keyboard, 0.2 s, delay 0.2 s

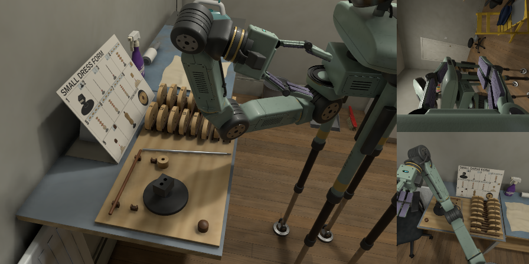R 232 287 514, 95 26 -15, -29 94 -19, 66. Base. Camera 756, 3 65 76, 100 -4 0

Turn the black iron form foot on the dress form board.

> a28 f43 s22 i3 e6 j7
